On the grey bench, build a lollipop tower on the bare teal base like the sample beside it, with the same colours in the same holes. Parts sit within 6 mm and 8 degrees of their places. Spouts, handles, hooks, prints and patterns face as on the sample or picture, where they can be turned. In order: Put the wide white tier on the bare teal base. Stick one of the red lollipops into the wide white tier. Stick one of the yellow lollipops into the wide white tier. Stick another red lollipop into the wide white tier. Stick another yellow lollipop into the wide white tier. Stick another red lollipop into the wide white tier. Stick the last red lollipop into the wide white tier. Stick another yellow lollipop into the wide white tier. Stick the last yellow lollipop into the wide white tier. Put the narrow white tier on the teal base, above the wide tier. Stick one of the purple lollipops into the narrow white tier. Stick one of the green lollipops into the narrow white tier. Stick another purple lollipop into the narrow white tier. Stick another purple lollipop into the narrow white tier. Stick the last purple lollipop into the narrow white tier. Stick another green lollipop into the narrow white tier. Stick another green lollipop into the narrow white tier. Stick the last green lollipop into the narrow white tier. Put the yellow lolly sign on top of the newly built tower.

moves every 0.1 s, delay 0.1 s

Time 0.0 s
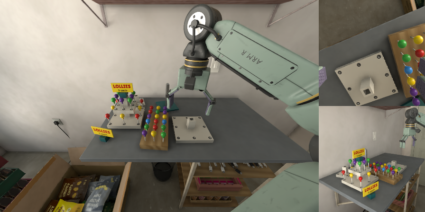C533 R523557329500600500408500539120e577539271

hold
B504499501
B514497502
B528494504
B542491506
B553489508
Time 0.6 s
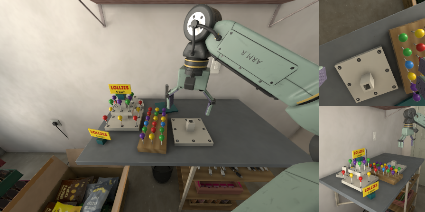C533 R523557329500600500408500539120e577539269

B559488509
B564487509
B564487509
B559488508
B550489508
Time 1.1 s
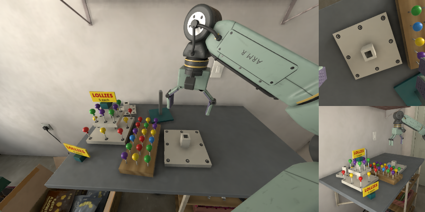C533 R523557329500600500408500539120e576539268

B539491506
B526494504
B512498502
hold
hold
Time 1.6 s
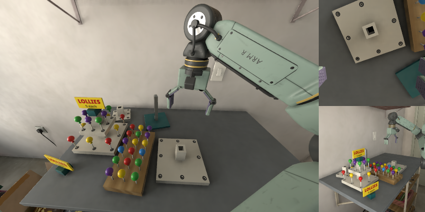C533 R523557329499600500408500539120e577539271

hold
hold
hold
hold
R499503497500508503460
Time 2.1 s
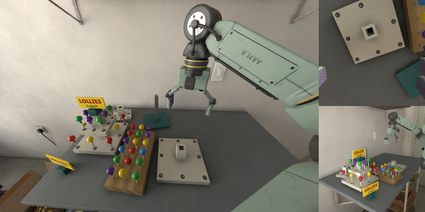C533 R523557329500600500408500539120e577539271

R498507495500517507460
R498511492499525511460
R498513490497530513460
R497513489495532515462e511507469
R497513490494532515500
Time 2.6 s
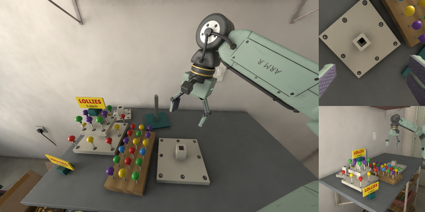C533 R522562326484599501430488570095e581541263

R497514490492532514500
R497516489491532515500
R497521489489531515500
R497528490488529514500e514527476
R498536492489524512500e514532481
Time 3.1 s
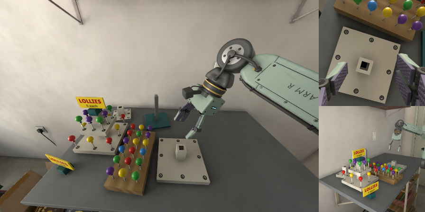C533 R521570320460591502482490598070e586546248

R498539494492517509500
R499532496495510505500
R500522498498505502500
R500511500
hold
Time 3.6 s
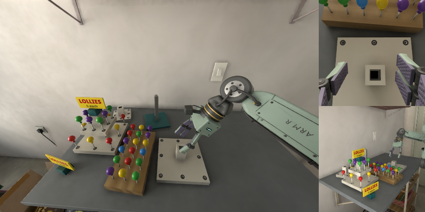C533 R520586318450587503505500600070e591558240

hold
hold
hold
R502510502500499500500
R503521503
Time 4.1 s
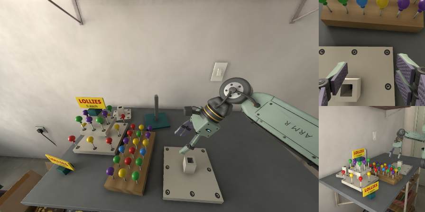C533 R520586318450587503505500600070e591559240

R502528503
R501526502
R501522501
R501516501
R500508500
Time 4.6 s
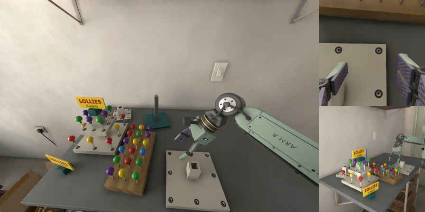C533 R521599319450586502504500600070e593565240

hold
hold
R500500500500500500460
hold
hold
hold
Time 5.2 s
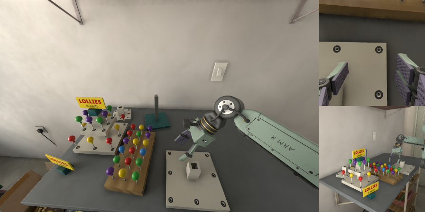C533 R521600319450587502504500600066e593566240

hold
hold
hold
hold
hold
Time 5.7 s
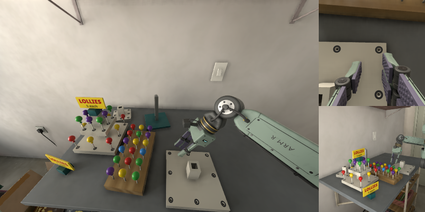C533 R521600319450587502504500600030e593566240

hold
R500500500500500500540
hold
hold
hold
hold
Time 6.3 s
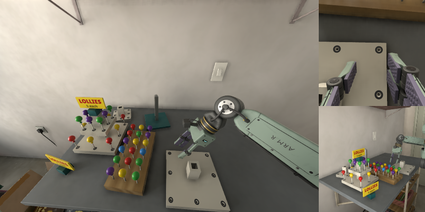C533 R521600319450587502504500600050e593566240

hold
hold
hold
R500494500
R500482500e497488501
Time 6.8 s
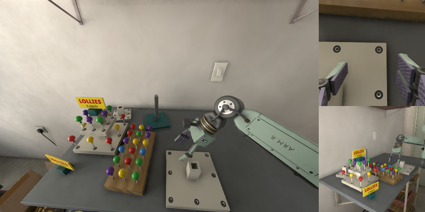C533 R521600319450587502504500600070e593566240

R500474500
R500471500
R500478500
R500489500
hold
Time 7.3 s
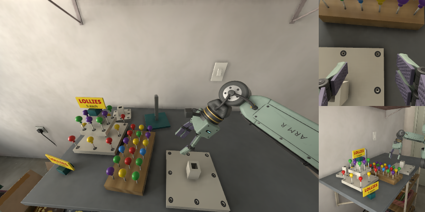C533 R521588319450587502504500600070e591560241

hold
R504502490
R510502479
R515502469
R516504465500501500500
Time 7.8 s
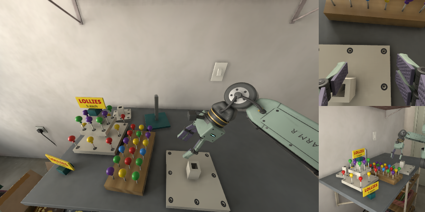C533 R523589314450587502504500600070e592562236

R514508468e496513462
R511512474
R507518485499500500500
R503522495
R500521500
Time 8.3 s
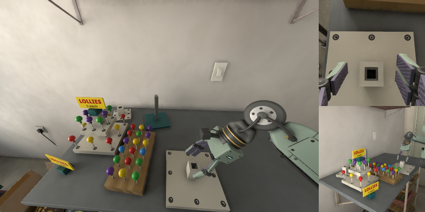C533 R529595301450586503506500600070e590570220

R500516500
R500509500
hold
R500500500
R500499500500500500460
hold
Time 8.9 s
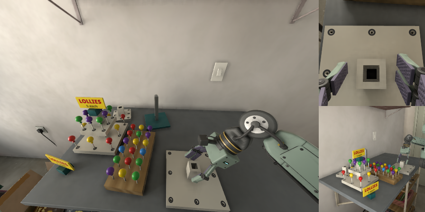C533 R529600301450587503505500600070e591573219

R500500500
hold
hold
hold
hold
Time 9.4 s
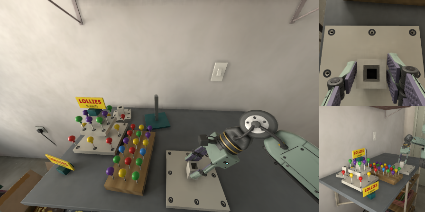C533 R529600301450586502505500600037e591573219

hold
hold
hold
R500500500500500500490
hold
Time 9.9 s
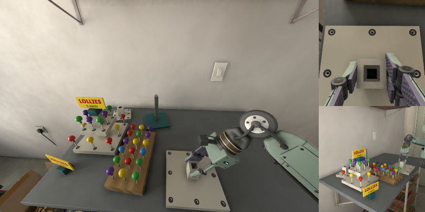C533 R529600301450586502505500600037e591573219

hold
hold
hold
R500487500
R499472501e498482505
R497457508e498471514
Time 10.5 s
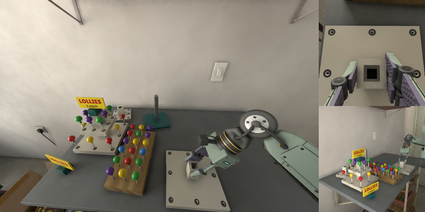C533 R529599301450586502505501600037e591573219

R494448515500499500500e499466523
R490447525501497500500e499465537
R487454531501496500500e497467544
R484457536501496500500e495469548
R484460537500497500500e491470547
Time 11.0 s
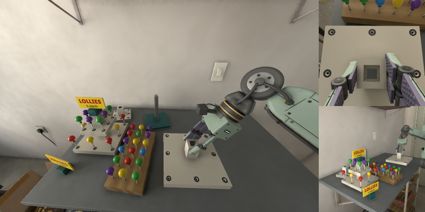C533 R525576310450587500502500600037e590556233

R483462539500497501500e489474549
R482463541501496501500e489486557
R482465542501496500500e486489558
R481467543501496500500e480487555
R481470544501496500500e477492557
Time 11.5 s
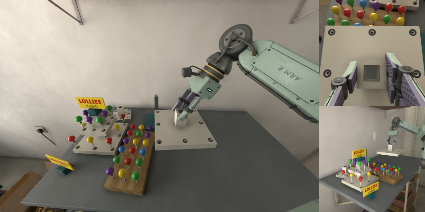C533 R516557331451587496494501600037e584545261

R480471546501496501500e473494557
R479475548500496501500e467491553
R479480547500497501500e463488546
R478483549501497500500e458489546
R478487551501497500500e453492545
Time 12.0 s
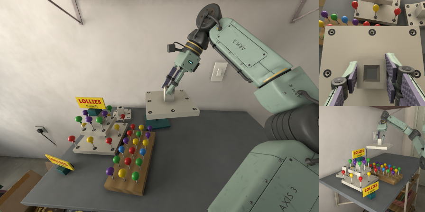C533 R506544354451587492487501599037e568540289

R478492552501496500500e448495544
R479497551501496501500e444499542
R481506545501497501500e450503534
R485513535501498500500
R492516522
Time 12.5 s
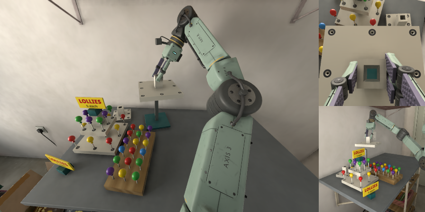C533 R495542379451586489480501598037e542538311

R497513510
R501508503500500500500
hold
hold
hold
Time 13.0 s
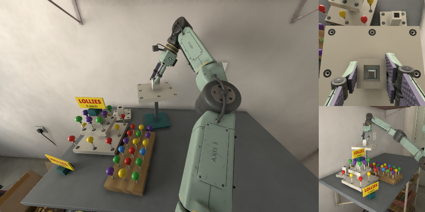C533 R493548385451586489479501598037e537540315

hold
hold
R500497498
hold
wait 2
R501504499
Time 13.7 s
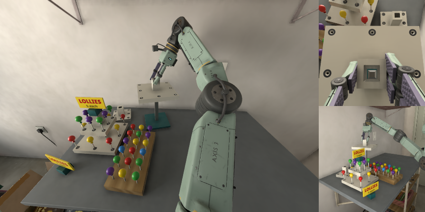C533 R493548385451587489479500598037e538540315

R502510499
R502513500
R501514500
R500521499
R500529499
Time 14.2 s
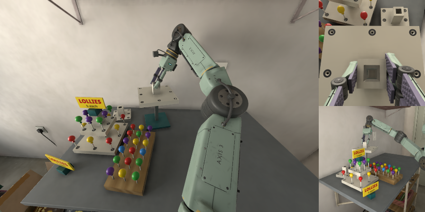C533 R493555385451587489479500598037e543543314

R501538500
R501541500
R501544499
R501544499
R501543500
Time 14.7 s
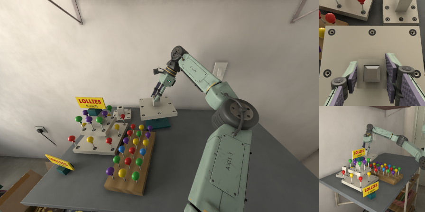C533 R493576385451586489479500598037e553554313

R501543500
R501534499e511516496
R500524499e507510497
R500514499e504505498
R500509499500500500500
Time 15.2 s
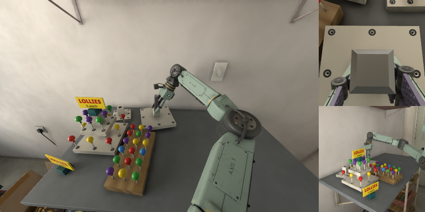C533 R493595385451586489479500598037e560563312

R501504499
hold
hold
R500500499500500500512
hold
hold
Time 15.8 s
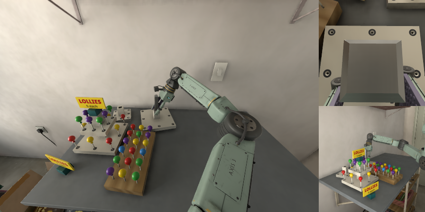C533 R493597385451586489479500598038e560565312

hold
hold
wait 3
R500500501
hold
hold
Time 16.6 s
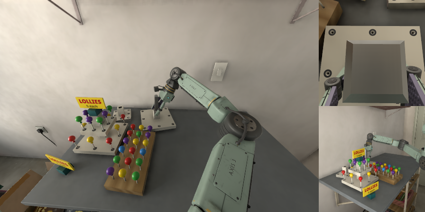C533 R493597385451586489479500598049e560565312

hold
R510492503
R520484505
R531476506
R534474502501500499485
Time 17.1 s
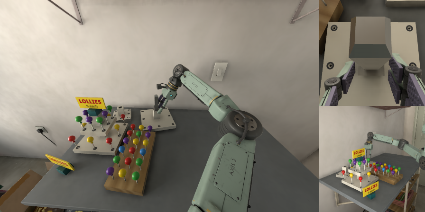C533 R498593386451586489479500598049e560564312

R530476490503499497500
R521481474506498496500
R510488459508497494500
R501492450510497492500
R486495450510496491500
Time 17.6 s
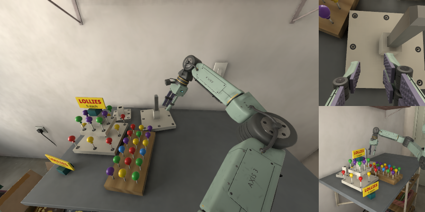C533 R509583375457590497476492597034e569558301

R475496455510496491500e513481470
R463497463510496491500e503486486
R456497469510496491500e495493502
R451497476509495492500e487501519
R450497480508496492500e481496524
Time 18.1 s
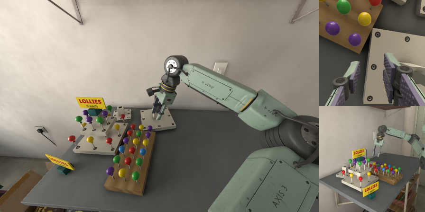C533 R493581355472595512468479592034e575551290

R448499483509496492500e474496530
R449502485509496491500e469498534
R455510489507497493500e469504534
R465515494505498495500e475502525
R478516498503498497500
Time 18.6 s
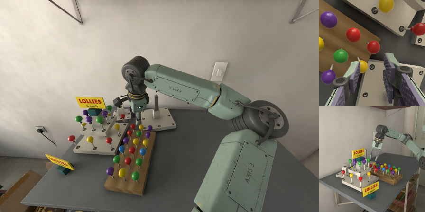C533 R469583348485596524459472587034e562550304

R489513501
R496508502
hold
hold
hold
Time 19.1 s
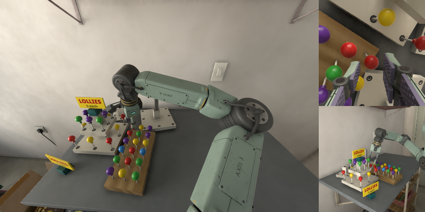C533 R464588348487596526457471585034e557551309

R500508502
R499517504501501500500
R498521506
R498518505
R499510503
hold
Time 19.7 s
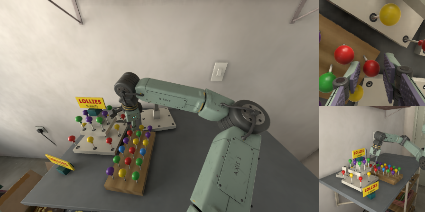C533 R463595350487595527458470586034e557553310

R500500500
R500500500500500500485
hold
R500500500
hold
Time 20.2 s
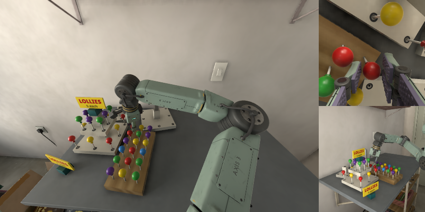C533 R463596350487595527458470586028e557554310

hold
hold
R500500500500500500496
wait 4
R500487500
R500474500
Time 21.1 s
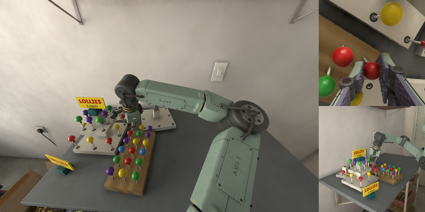C533 R463596350487596527457470586022e557554310

R500465500
R500467504
R502474517
R503484532
R505493545
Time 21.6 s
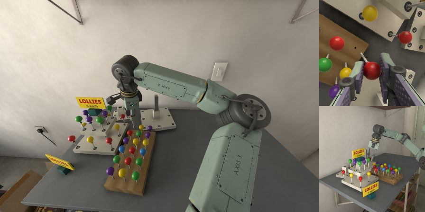C533 R464581354487596526457471586022e555548309

R505498552
R506501554
R506501554
R506501555
R506501553501500500500
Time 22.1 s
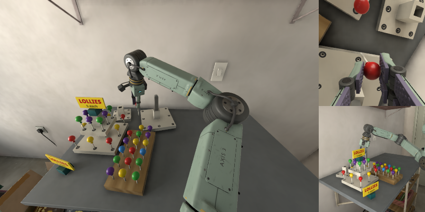C533 R467580380487596525457471586022e547550316

R505504548
R504506540
R502509527
R502510515
R501507506
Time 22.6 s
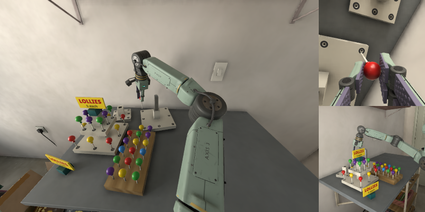C533 R469583400487596526457471586022e536553322

R500503501
hold
hold
R500507500
R499513499
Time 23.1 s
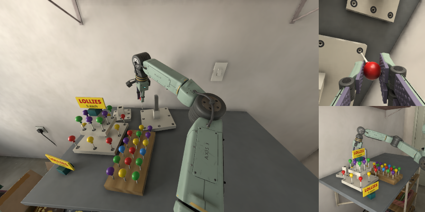C533 R469584401487596526457471585022e536554322

R499516499
R499514500
R500513500
R500512500
R500508500
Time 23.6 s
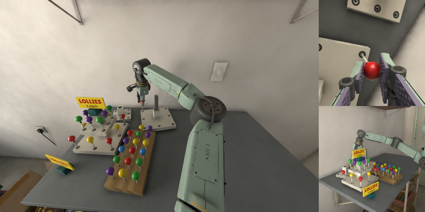C533 R469591401487596526457470586022e538557323

R500504500500500500512
hold
hold
hold
hold
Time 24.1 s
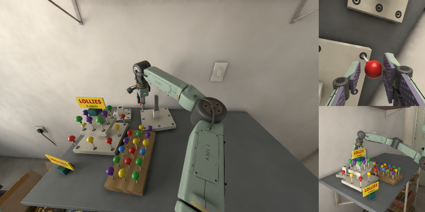C533 R469593401487596526457470585034e539558323

hold
hold
R501488497
R503477492
R505469481498500499500
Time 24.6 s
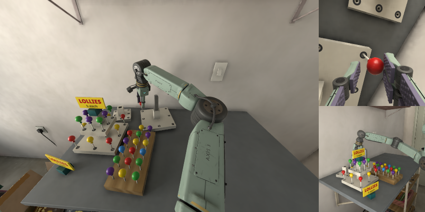C533 R469590400487596526457470586034e539557322

R506472471496500498500
R506480459494500497500
R505491450493500496500
R505499445491500496500
R505504444490500495500e514498491
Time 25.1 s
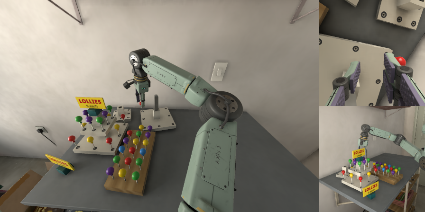C533 R472580381491598519456479587034e544550317

R505506445490500495500
R504508446490500495500
R504509451491500496500
R503511459492500497500
R502512473494500498500
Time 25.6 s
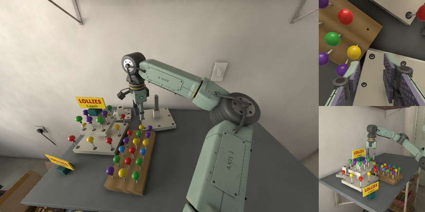C533 R474583355499600504455495589034e551548312

R501512486
R500509495
hold
hold
hold
R500509499
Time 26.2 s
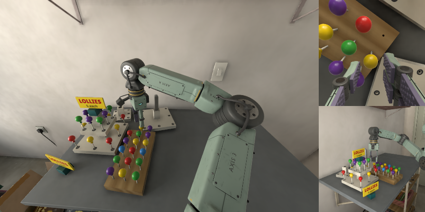C533 R474587349500600500455500589034e553550311

R501518498
R501522498499499499500
R501518500
R500511500500500500500
R500504500
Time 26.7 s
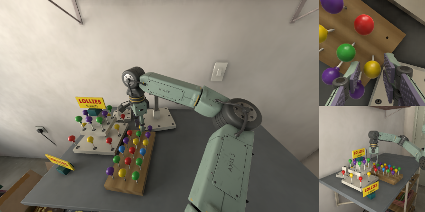C533 R474595349501600499455501589034e554553312

hold
R500500500500500500485
hold
hold
hold
